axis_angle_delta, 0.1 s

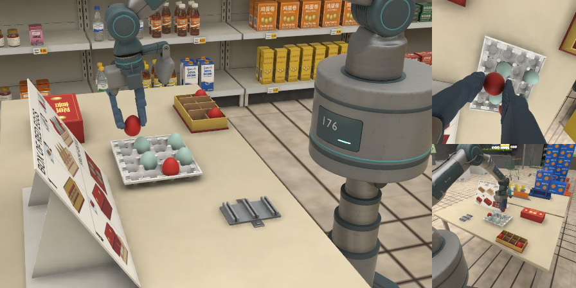R 615 -267 111, -12 5 -99, -91 39 13, 38. Base. Camera 1330 829 673, -60 -67 -43, -76 65 2

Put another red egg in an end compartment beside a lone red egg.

position: -4.8 -3.0 0.9; rotation: 0.30 0.95 -0.02 0.6; gripper: 3.3
base: 0.0 0.0 0.0
